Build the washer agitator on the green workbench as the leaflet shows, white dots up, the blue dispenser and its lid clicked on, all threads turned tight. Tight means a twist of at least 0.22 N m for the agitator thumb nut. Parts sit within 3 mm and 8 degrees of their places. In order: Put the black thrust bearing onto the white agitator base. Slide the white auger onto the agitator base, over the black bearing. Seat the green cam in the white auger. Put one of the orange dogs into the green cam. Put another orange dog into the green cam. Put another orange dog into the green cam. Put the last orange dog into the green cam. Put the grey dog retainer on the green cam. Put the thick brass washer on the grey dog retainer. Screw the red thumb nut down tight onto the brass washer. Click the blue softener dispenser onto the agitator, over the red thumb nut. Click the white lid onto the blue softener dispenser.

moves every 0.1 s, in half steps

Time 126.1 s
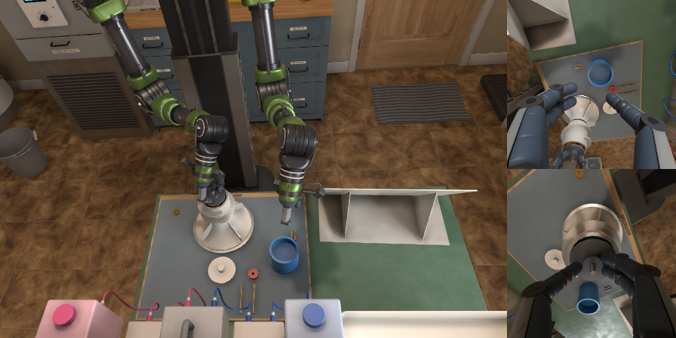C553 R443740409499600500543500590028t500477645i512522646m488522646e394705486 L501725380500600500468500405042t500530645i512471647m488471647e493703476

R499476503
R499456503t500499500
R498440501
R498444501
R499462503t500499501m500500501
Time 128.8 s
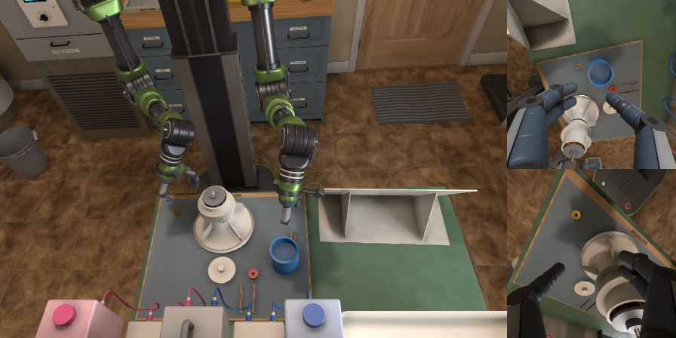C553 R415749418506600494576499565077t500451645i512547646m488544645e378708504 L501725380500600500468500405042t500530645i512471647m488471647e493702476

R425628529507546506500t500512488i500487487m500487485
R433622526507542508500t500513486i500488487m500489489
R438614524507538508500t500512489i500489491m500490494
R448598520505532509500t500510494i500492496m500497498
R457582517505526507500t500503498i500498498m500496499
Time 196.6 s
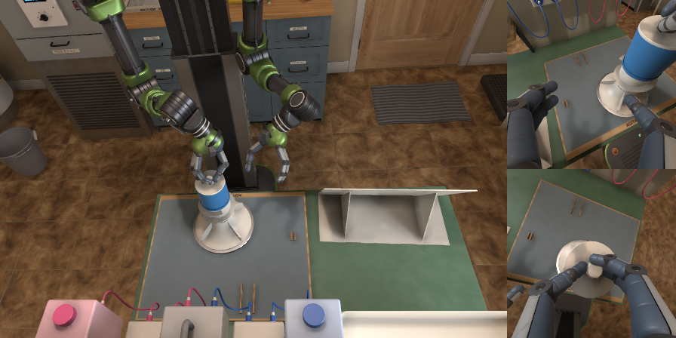C553 R445721409495587452408477468009t500487643i512506643m488520646e386706492 L483732420469565431413510548097t500558646i512444646m488444646e477704527

R494532502
R494534502
hold
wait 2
R492514501t500504499i500498500m500491498
R490494502t500499500i500499500m500499500
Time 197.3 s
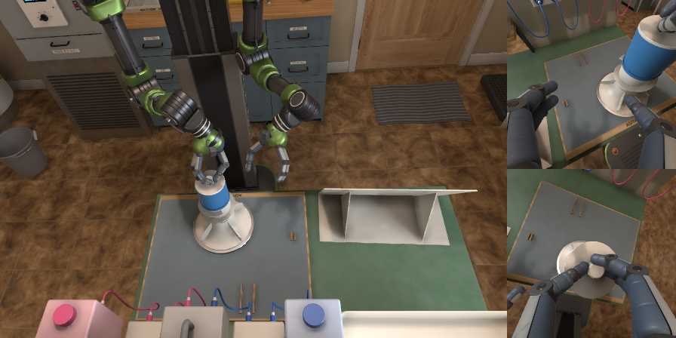C553 R445721409495587452408477468009t500489642i512507643m488522647e386706493 L484732421469565431413510548097t500558646i512444646m488444646e477704527

R491470505t500498500i500501500m500501500
R491446514t500498500i500503500m500503500
R482432543t500497500i500505501m500504500
R474436577t500491501i500513502m500507500
R465450599t500487502i500517503m500507500
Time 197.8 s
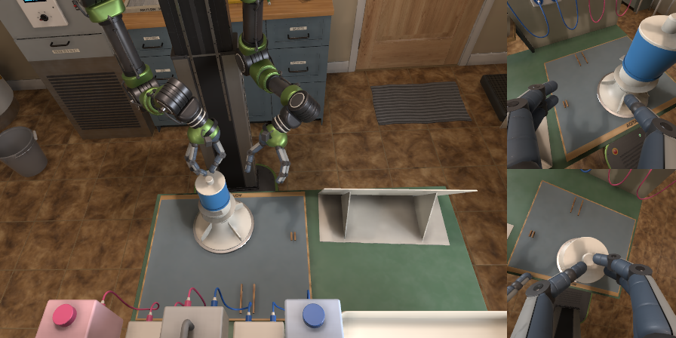C553 R442712414494588453408477468019t500483643i512512644m488526647e386707493 L483732420469565431413510549097t500558646i512444646m488444646e477705527

R465460604t500488502i500515502m500503499
R465468593i500510501
R472474577t500496501i500505501
R480484553
Rt500498500i500502500
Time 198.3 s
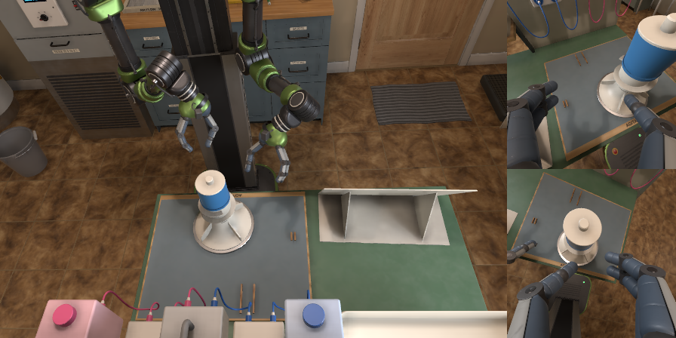C553 R436706432494588453408477468040t500471645i512528647m488529646e379707502 L483732420469565431413510548097t500558646i512444646m488444646e477704527

Rt500499500i500501500
hold
hold
hold
hold
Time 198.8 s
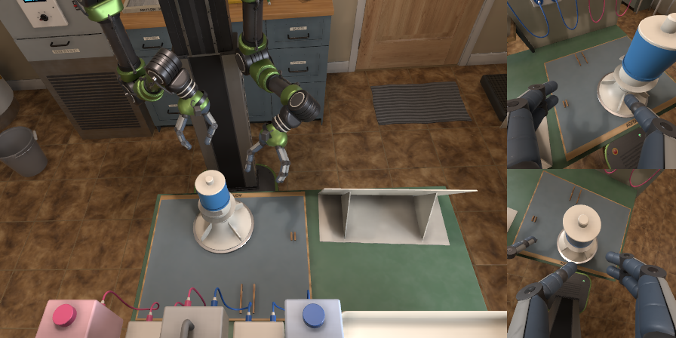C553 R436706433494588453408477468042t500470645i512529646m488529646e379708503 L483732420469565431413510548097t500558646i512444646m488444646e477704527

hold
hold
hold
hold
hold
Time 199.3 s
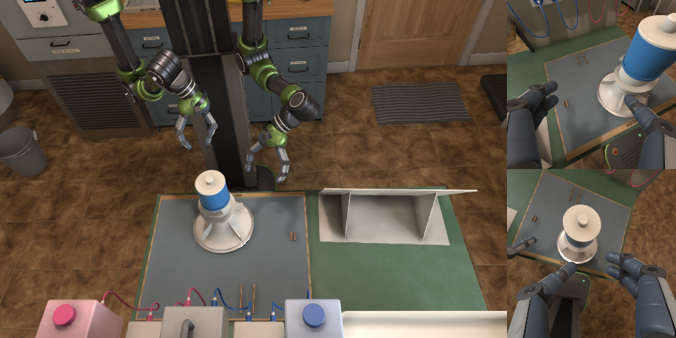C553 R436706433494588453408477468042t500470645i512529646m488529646e379708503 L483732420469565431413510548097t500558646i512444646m488444646e477704527

done
